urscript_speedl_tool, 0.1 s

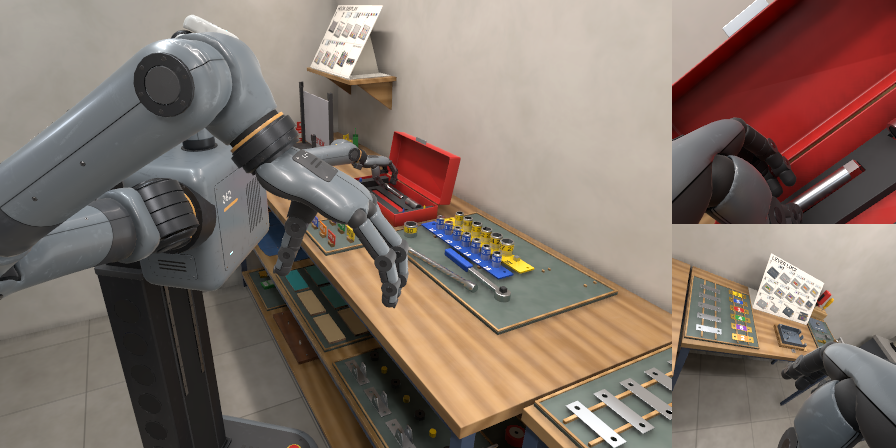R -4 254 429, 0 100 0, 97 0 -25, 96, tips 17 -13 122, 29 106 123, 6 107 125, -18 107 121. L 178 608 1639, 37 92 11, -86 38 -35, 16, tips 16 -32 123, 25 -64 124, 6 -64 124, -13 -42 57. Base. Camera 1453, -1 42 91, 100 2 0

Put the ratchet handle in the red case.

speedl(in_tool([0.000, 0.000, 0.000, 0.00, 0.00, 0.00]), a=5) # right
rq_move(0) # right
set_thumb([0.000, 0.000, 0.000]) # right
set_index([0.000, 0.000, 0.000]) # right
set_middle([0.000, 0.000, 0.000]) # right
set_ring([0.000, 0.000, 0.000]) # right
speedl(in_tool([0.137, -0.049, -0.151, -0.10, 0.04, -0.03]), a=5) # left
rq_move(197) # left
set_thumb([0.000, 0.010, 0.000]) # left
set_index([0.000, 0.000, 0.000]) # left
set_middle([0.000, 0.000, 0.000]) # left
set_ring([0.000, 0.013, 0.012]) # left
set_base([0.000, 0.000, 0.00])
